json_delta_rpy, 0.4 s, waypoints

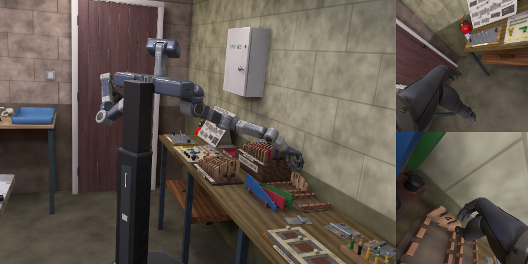R 495 -637 118, 0 -32 -95, 81 -56 19, 18, tips 16 30 124, 24 63 125, 6 63 125, -10 40 66, -22 39 60. L 221 610 288, -1 0 -100, -97 -26 1, 96, tips 15 12 123, 21 -106 124, 4 -106 125, -13 -107 122, -28 -104 102. Base. Camera -1326 -1453 710, 74 63 -22, 66 -75 7

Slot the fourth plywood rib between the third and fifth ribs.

{"right": {"position": {"x": 16.7, "y": -23.6, "z": -17.4}, "rotation": {"roll": -0.4, "pitch": -1.1, "yaw": 4.8}, "grip": 0.20, "thumb": {"thumb_x": -1.0, "thumb_y": -0.3, "thumb_z": 0.0}, "index": {"index_x": -0.2, "index_y": -0.8, "index_z": 0.0}, "middle": {"middle_x": 0.5, "middle_y": 0.1, "middle_z": -0.1}, "ring": {"ring_x": 0.0, "ring_y": 0.0, "ring_z": 0.1}, "little": {"little_x": 0.1, "little_y": 0.0, "little_z": 0.1}}, "left": {"position": {"x": -0.1, "y": -0.5, "z": 0.5}, "rotation": {"roll": 0.0, "pitch": -0.2, "yaw": -0.2}}}
